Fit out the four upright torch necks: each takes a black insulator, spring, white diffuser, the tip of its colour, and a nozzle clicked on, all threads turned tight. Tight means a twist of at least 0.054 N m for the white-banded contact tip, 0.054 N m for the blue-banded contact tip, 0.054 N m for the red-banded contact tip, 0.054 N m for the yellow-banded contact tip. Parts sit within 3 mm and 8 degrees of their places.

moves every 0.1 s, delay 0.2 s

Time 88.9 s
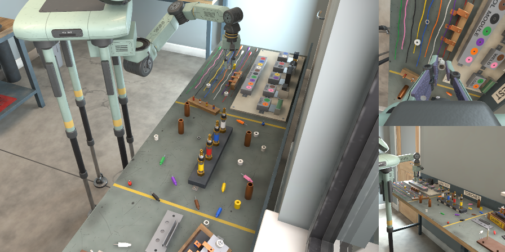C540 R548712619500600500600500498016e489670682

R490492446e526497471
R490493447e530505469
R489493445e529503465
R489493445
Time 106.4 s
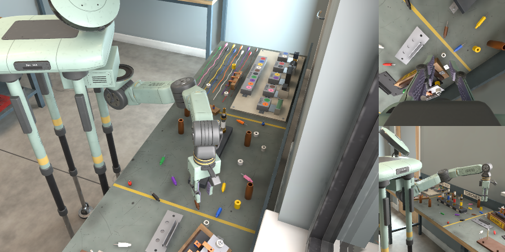C540 R513716421499600500596501528034e497680506

R503540496499538499500
R502532498499528500500
R500523499500517500500
R500511500500507500500
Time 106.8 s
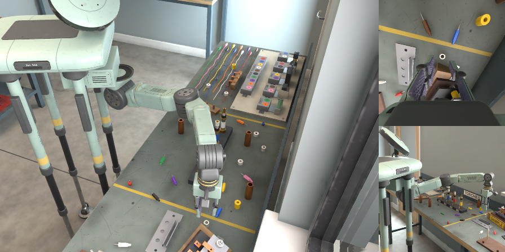C540 R515733419500600500596500473034e500689507

hold
hold
R500500500500500500500
R500500500
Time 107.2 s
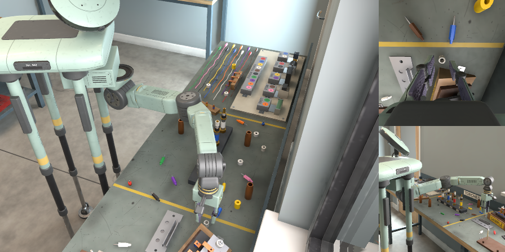C540 R515738419500600500593500463034e501690507

R500501500
R501507500
R501515500
R501518500
R500515500500500500478
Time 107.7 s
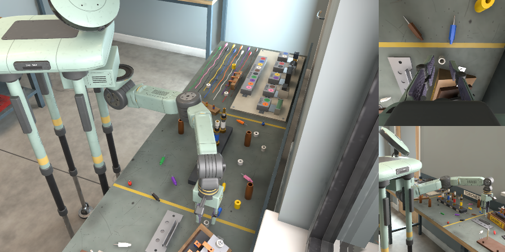C540 R515742419500600500593500463034e501692507

R500510500
hold
R500501500
hold
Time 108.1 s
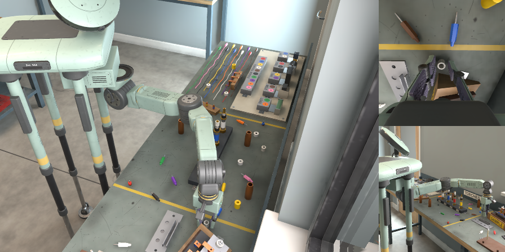C540 R515746419500600500593500463021e502694507

hold
hold
R500500500500500500495
hold
hold
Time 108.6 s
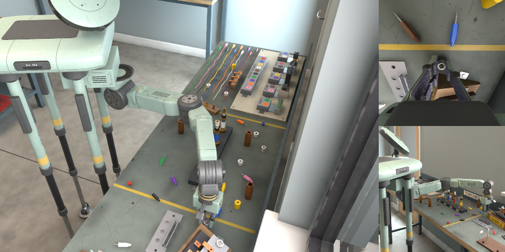C540 R515746419500600500593500463016e502694507

R500487500
R500474502
R499462507
R499457514
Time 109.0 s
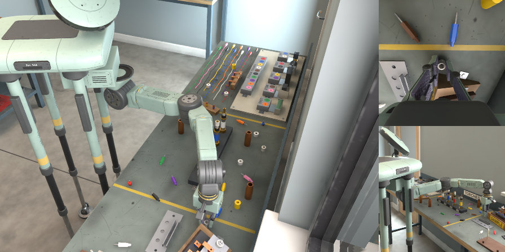C540 R515740419500600500593500463016e501691507

R499458524
R498463532
R498467538
R498471541
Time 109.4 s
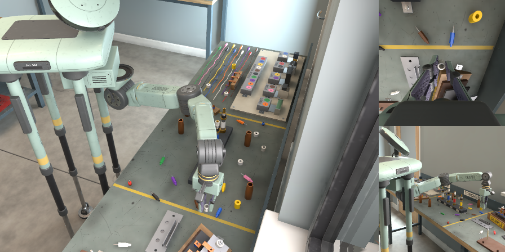C540 R515723428501600499593499463016e504682516

R497475543
R497477544
R498478545
R498477546
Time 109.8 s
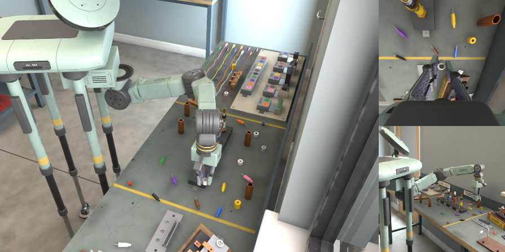C540 R513711446501600499593499463016e508676533

R498478544
R498479542
R498483534
R498487525
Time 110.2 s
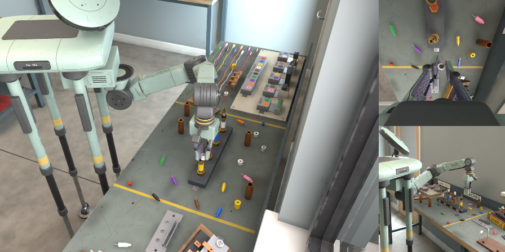C540 R512703463501600499593499463016e509672550

R499494513
hold
hold
hold
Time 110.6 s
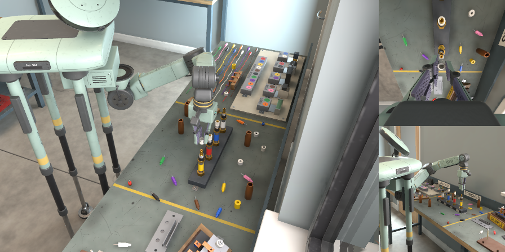C540 R512698472500600500593500463016e508671556

R501508501496500502500e505512509
R502515503492500503500e509522518
R502520504490500504500e509526524
R501520503490500504500
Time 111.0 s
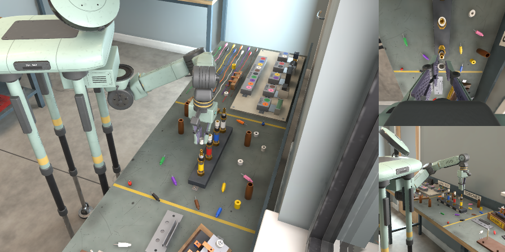C540 R512702473498600495593500463016e510675559

R500515501494500503500
R500509500
R499504497
R499502496503500499500
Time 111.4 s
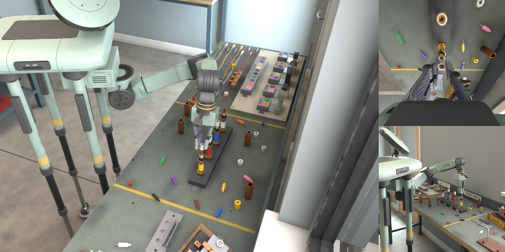C540 R512708473494599485593500463016e512682566

R499503496509500496500
R499502497513500494500
R499501498509500495500
R500500499503500498500
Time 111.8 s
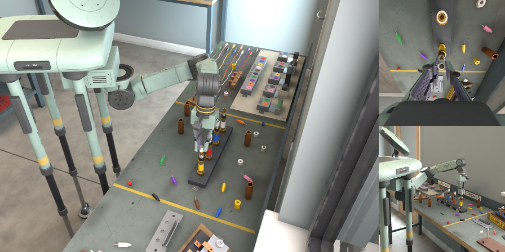C540 R512709472497600494593501463016e511678559

hold
hold
R500504500
R500507500
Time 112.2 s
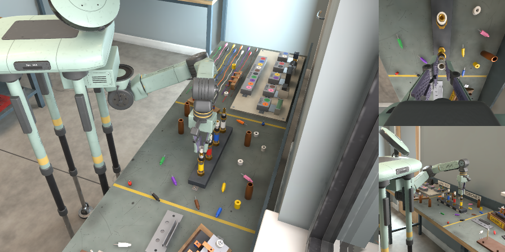C540 R512709472500600500593500463016e511677558

R500509500
R500508500
R500506500
R500504500
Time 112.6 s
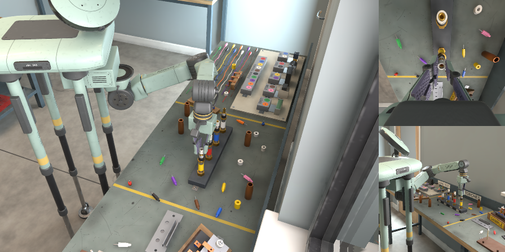C540 R512712472500600500593500463016e511678558

hold
hold
R500500500500500500510
R500500500500500500508
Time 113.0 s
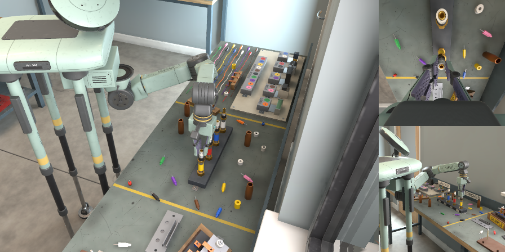C540 R512713472500600500593500463016e511679558

hold
hold
R500498500500500500510
R500485500
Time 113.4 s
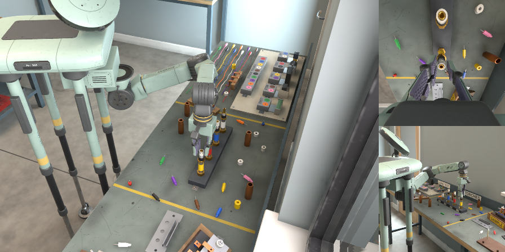C540 R512713472500600500593500463024e511679559

R501471500
R508461504
R517461510500501500500
R531481518
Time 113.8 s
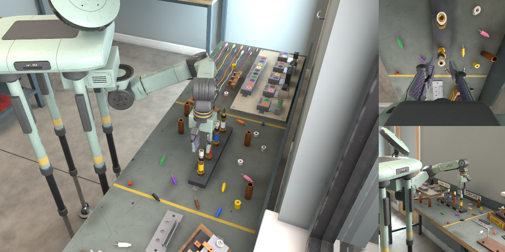C540 R513703472500600500593500463034e509674557

R541505523500501500500
R545518526501501500500e502508521
R545520526501502500500e499503521
R544519526e500505518
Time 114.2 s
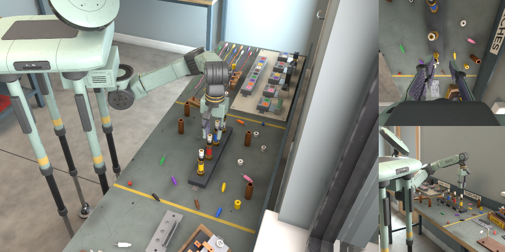C540 R526700480500600499592500462034e509674563

R546520527
R546521526500501499500
R545520525
R544520525500501499500
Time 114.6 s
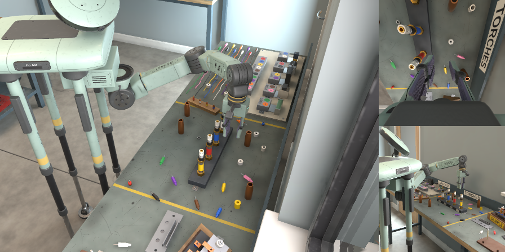C540 R546708492499600500592501460034e510678569

R545520526500501500500
R545521526500501500500
R543523524500501499500
R534532519500502499500
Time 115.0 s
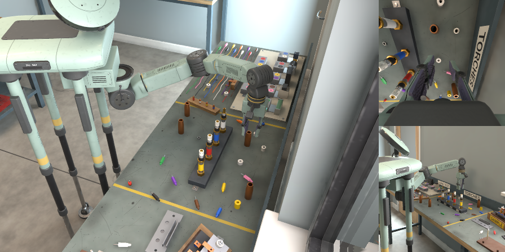C540 R567718505499600500591501458034e512683570

R524541513
R513540506
R505531502
R500517500
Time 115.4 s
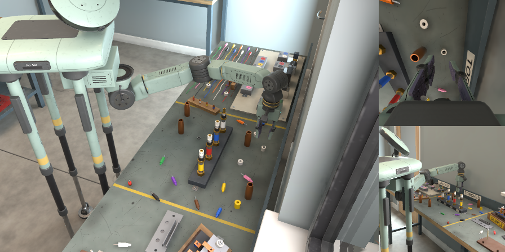C540 R578733511499600500590501457034e514691571

R499506500500500499500
hold
hold
R501507500
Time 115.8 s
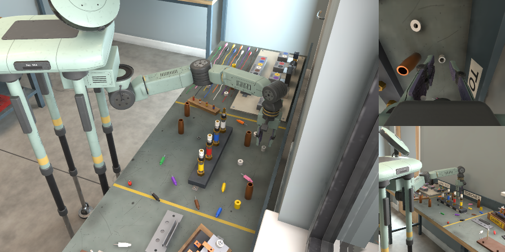C540 R578738511500600500590500457034e514693572

R502515500
R501518500
R500516500500500500478
R500509500
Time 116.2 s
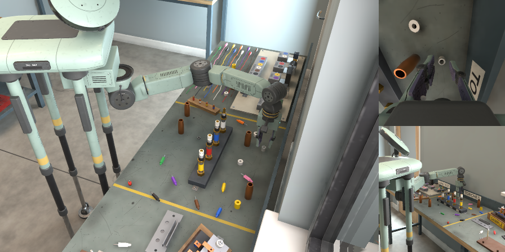C540 R579743511500600500590500457034e514696573

R500504500
hold
hold
hold
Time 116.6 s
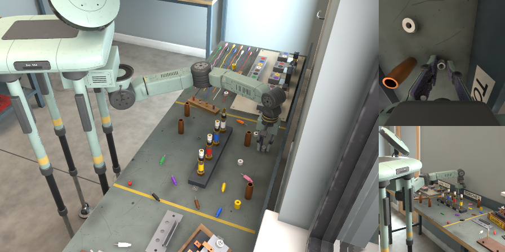C540 R579745511500600500590500457016e514697573

R500485500
R499469500500500500495
R495455502
R489451506
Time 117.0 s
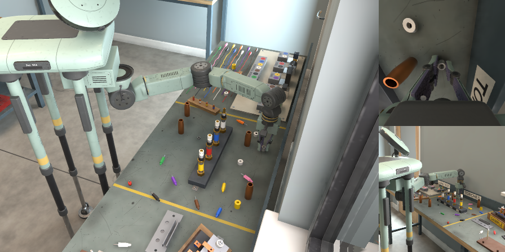C540 R579742511500600500590500457016e514694572

R480452512
R472457516
R466462520e483473530
R462469522e480475534
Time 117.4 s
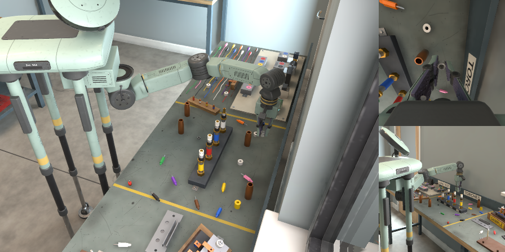C540 R571719516501600500590499457016e510683578

R458473524
R457476525
R456477526
R458478524
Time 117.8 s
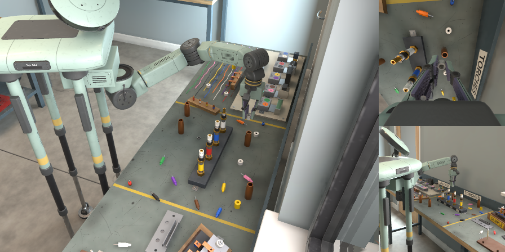C540 R555708524501600500590499457016e501675594

R464482520
R474487515
R486493508
hold
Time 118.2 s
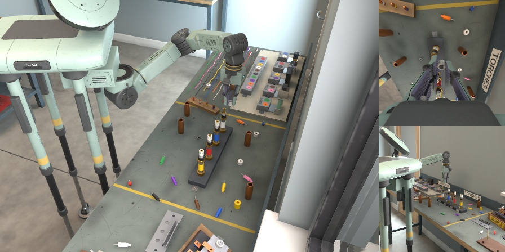C540 R539699533501600500590499456016e492671604

hold
hold
R499508499504500498500
R499515498508500496500
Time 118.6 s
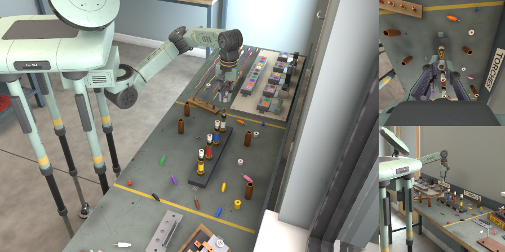C540 R537698534500600500590500457016e492671605

R499519497509500495500
R499519498509500496500
R499515499
R500509499502500499500
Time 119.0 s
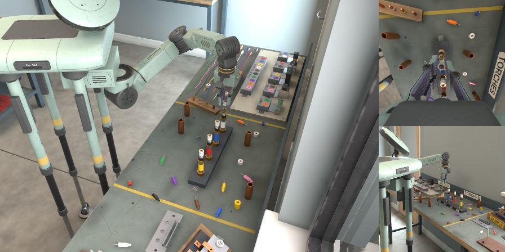C540 R536706534506599513590500457016e492670603

R501504502499500500500
R502502504497500501500
R502503505492500504500
R502503503487500506500
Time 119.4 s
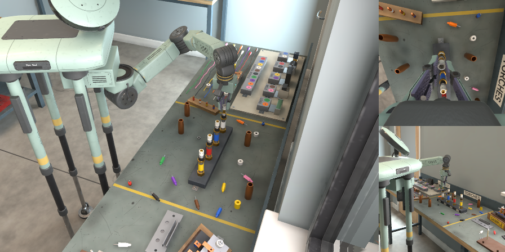C540 R537708534506599513590500457016e492671604

R501502502490500505500
hold
hold
hold
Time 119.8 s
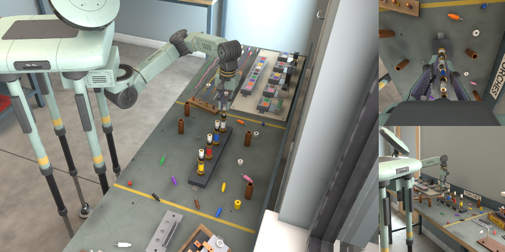C540 R537709535500600499590500456016e492676608

R500503500
R500507500
R500509500
R500508500
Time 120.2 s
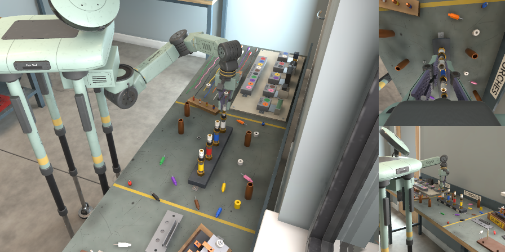C540 R537710535500600500590500456016e492677608

R500506500
hold
R500501500
hold
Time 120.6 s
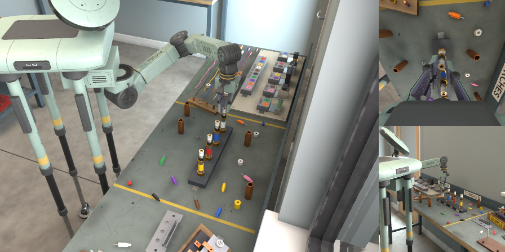C540 R537713535500600500590500456016e492678609

hold
R500500500500500500510
R500500500500500500508
hold
hold
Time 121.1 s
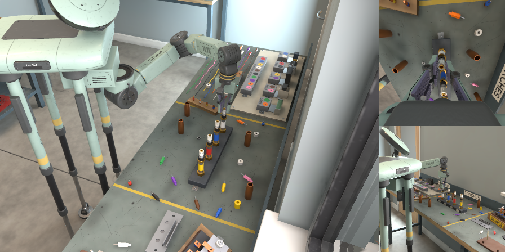C540 R537713535500600500590500456024e492678609

R500492500500499500500
R500478500500497500500
R499468508500489500500
R496468524500476500500
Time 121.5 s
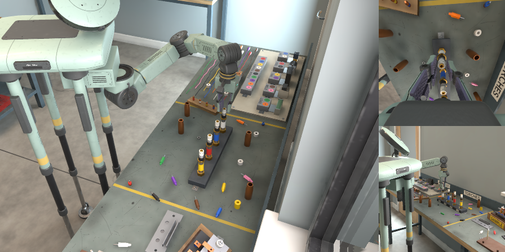C540 R537709535500600500591500458024e492676608

R494478539500464500500
R492497548500458500500
R491512551500454500500
R491520550500454500500
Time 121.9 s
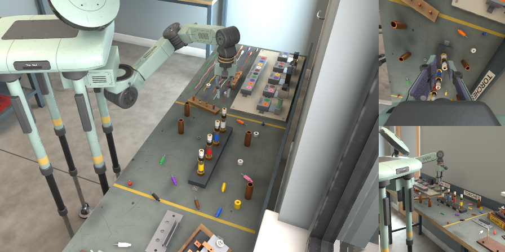C540 R534701552500600499599500512024e480669616

R491527549501453501500
R493532543500454501500
R494539535500454500500
R495546528500454500500e481518518
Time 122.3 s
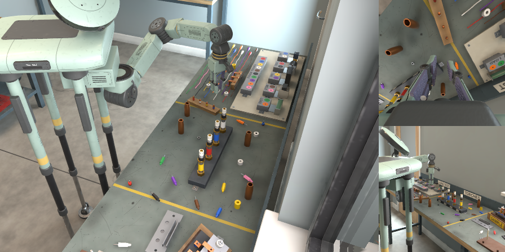C540 R531711569500600500574500567024e464670627

R497544517500463500500e491522514
R499538507500475500500
R500524502501487500500
R500509500
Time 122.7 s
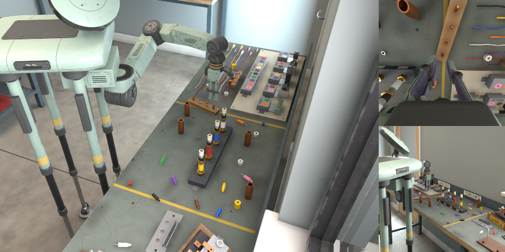C540 R529731578500600500527500596024e458677633

R500502500
hold
hold
R500509501
R500519501
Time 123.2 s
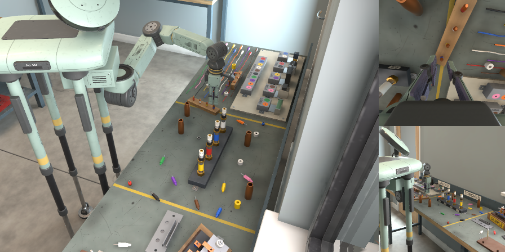C540 R529732578500600500525500597024e458677633

R500522501
R500520500500500500483
R500512500
R500505500
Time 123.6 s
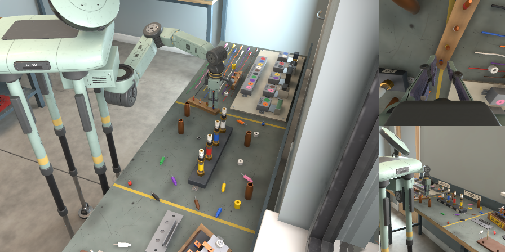C540 R529740578500600500525500597024e459681634

hold
hold
hold
hold
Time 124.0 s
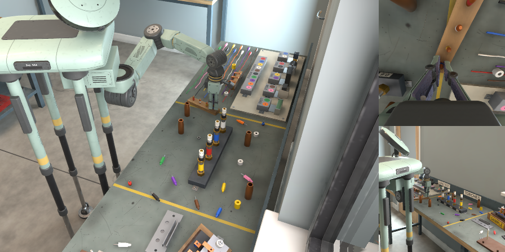C540 R529742578500600500525500597007e459681635

R500500500500500500497
hold
hold
R500485500500498500500
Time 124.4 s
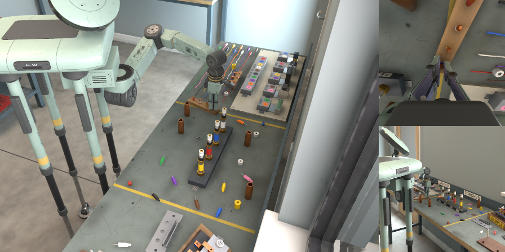C540 R529742578500600500525500597006e459681635

R500468499500495500500
R500454493500485500500e502484493
R500451485500474500500e508484490
R500454473500466500500e514480484
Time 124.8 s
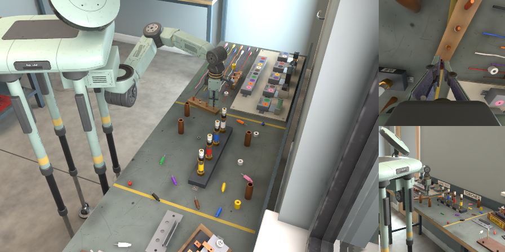C540 R529730577500600500515500599006e458677633

R499461462500463500500e521483481
R498469454500461501500e528488479
R498475450500460501500e531489476
R499480448500460500500e532491473
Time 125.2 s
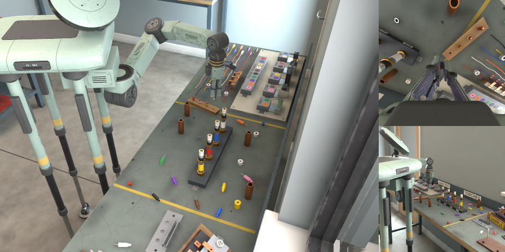C540 R529714565500600500469500595006e467670625

R499482447500460500500e532493470
R498483446500460500500e533494467
R498483446500461500500e532496465
R498484445499461500500e527489461
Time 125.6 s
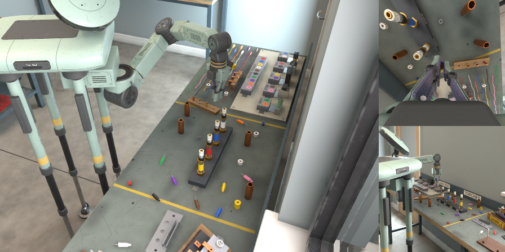C540 R528705542500600500421499562006e481666612

R499487448499464500500e523490461
R499493457500473500500e518493468
R499500469500483500500e511495477
R500501485
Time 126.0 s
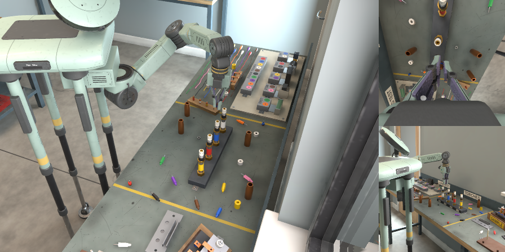C540 R528699519500600500401500513006e492662596

R500500496499498499500
hold
hold
R500506500
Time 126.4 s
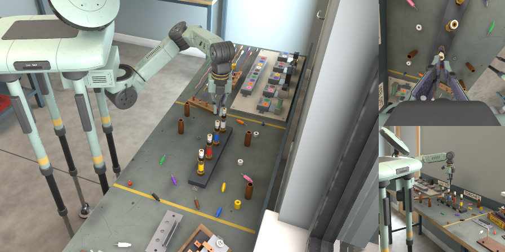C540 R528699514500600500400500502006e492661594

R500513500
R500517501
R500516501
R500513500
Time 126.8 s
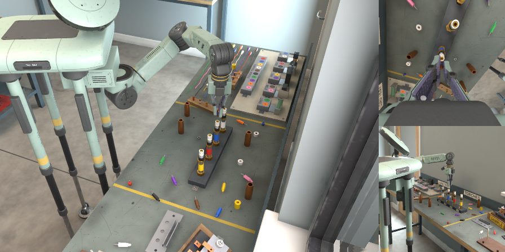C540 R528704514500600500400500503006e493663595

R500509500
R500505500
hold
hold
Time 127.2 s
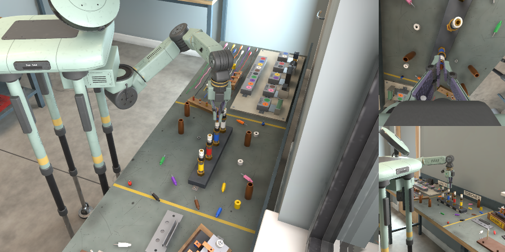C540 R528708514500600500400500503006e493664596

R500501500500525500500
R500501501500549500500e514523500
R500501501500559500500
R500501501500561500500
